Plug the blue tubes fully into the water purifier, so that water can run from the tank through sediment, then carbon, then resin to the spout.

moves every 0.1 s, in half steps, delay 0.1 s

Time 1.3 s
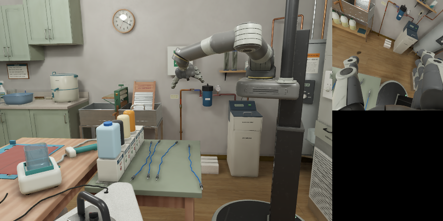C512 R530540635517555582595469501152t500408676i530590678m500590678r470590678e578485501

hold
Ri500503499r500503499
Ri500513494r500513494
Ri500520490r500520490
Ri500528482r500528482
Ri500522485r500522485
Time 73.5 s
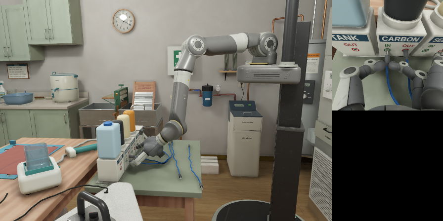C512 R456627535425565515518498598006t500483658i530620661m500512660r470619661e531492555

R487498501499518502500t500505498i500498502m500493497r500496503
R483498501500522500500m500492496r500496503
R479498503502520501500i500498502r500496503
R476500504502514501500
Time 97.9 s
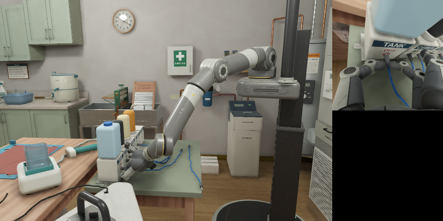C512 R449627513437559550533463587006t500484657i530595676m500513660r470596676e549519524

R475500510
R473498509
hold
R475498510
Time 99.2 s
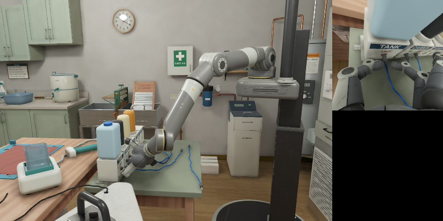C512 R452622512439562549534465587016t500479658i530621660m500518660r470622659e549511523

R568472436495504492500i500502498m500501501
R574468438499502494500i500505496
R572458456502504497500i500505496
R567456502503510502500m500499500e531444477
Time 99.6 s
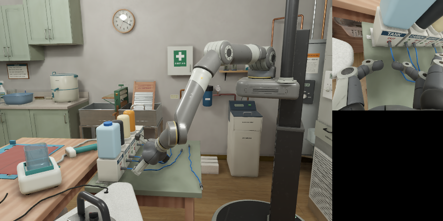C512 R469613498443566549534465587019t500478658i530624658m500520661r470625657e555497516

R558464548504516505500e529440483
R552480575504520509500e519454493
R550496586503524511500e512472496
R550506590504528509500
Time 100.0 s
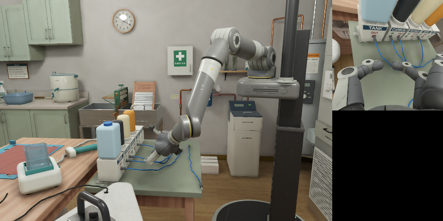C512 R481608510445562556546466582018t500478658i530624658m500519660r470625657e559487514

R548508589504530509500
R546510592503530511500
R542512595501528510500
R538514594502530508500
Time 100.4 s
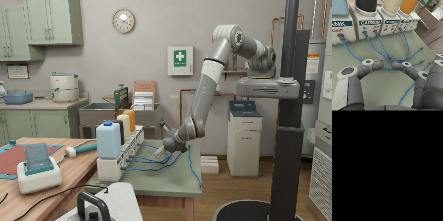C512 R492610530453557568565470570018t500478658i530623658m500519660r470625657e561484513

R535514595501532506500
R530514599500532504500
R524512597498532503500
R519512599496532502500
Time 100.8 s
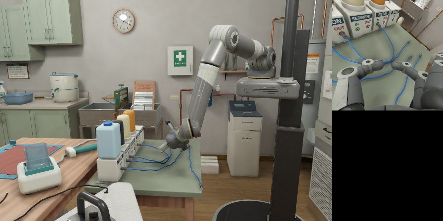C512 R500613554470556577583475550018t500478658i530623658m500519660r470625657e556484518

R515512601493534503500
R510512601490534501500
R506510600488534500500
R501510600487534501500
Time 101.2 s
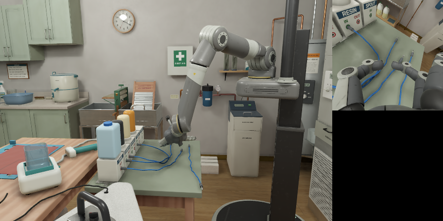C512 R503616574487560579592478532018t500478658i530623658m500519660r470625657e549483526

R497514599486532503500
R496518601486532503500
R497524599483530504500e460500583
R495534596481528504500e463506585
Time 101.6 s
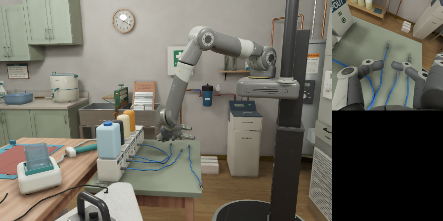C512 R503621599507569572598483507018t500478658i530623658m500519660r470625657e537482548

R495540587481524504500e466512589
R495542565483516504500e471512588
R496536540486508503500e479512572
R498520518e490506539
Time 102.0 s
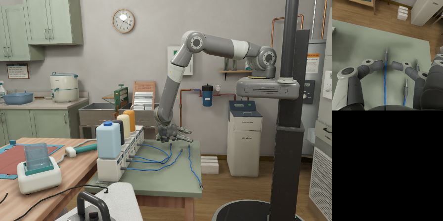C512 R502629613514577563599486495018t500478658i530623658m500519660r470625657e532485563

hold
hold
hold
R504508509497496505500
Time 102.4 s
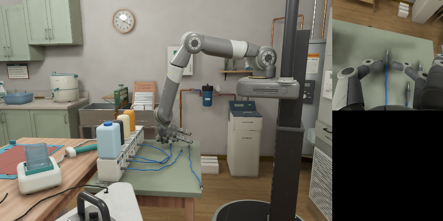C512 R502631614513578561599486496018t500478658i530623658m500519660r470625657e531485568

R509516515493494507500
R509520512
R503522507498498503500
R501520503
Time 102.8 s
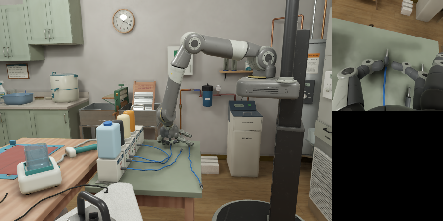C512 R504634617509580559599490499018t500478658i530623658m500519660r470625657e530486568

R502514501r500501499
R500508500r500500499
Rr500499501
Rr500497503
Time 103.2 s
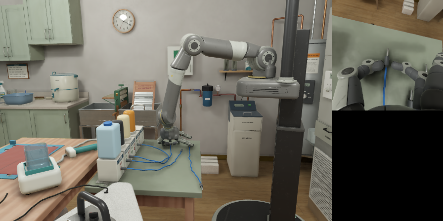C512 R504636617508581559600490499017t500479657i530623658m500519660r470627654e530488568

hold
Rr500496504
Rt500503501m500495500
Rt500504501
